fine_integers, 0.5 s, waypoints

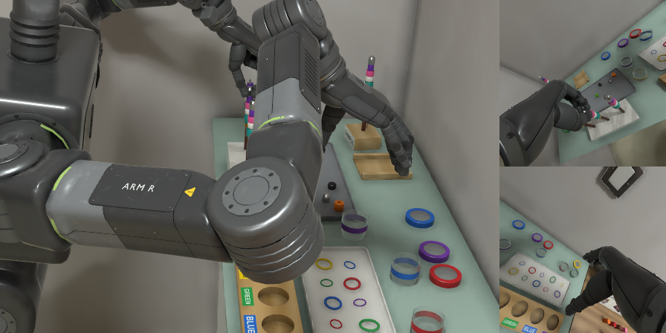R 471 -98 1055, 0 0 -100, 100 0 0, 96, tips 15 -12 123, 21 106 124, 4 106 125, -13 107 122, -28 104 102. L 365 348 960, -1 0 -100, -100 -2 1, 1, tips 22 -38 124, 24 -54 125, 5 -54 124, -10 -41 57, -22 -41 51. Base. Camera 235 -1071 1584, 8 87 -48, 100 -7 4
47085,-9789,105463,-22217,-22200,39,9600,1493,-1203,12307,2112,10564,12424,394,10633,12533,-1255,10668,12163,-2816,10435,10223,36519,34846,96027,22390,-21929,-155,148,2158,-3791,12355,2351,-5436,12538,533,-5442,12431,-1021,-4145,5662,-2166,-4129,5124,0,0,0

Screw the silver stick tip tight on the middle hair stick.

47073,-9814,105466,-22209,-22203,45,9600,1492,-1200,12307,2112,10562,12425,393,10631,12533,-1256,10666,12164,-2816,10434,10224,36561,34897,96098,8069,-30297,-9,0,1663,-4772,11996,2179,-4819,12271,543,-5024,12233,-1014,-4363,5541,-2132,-4141,5103,-14,-6,2
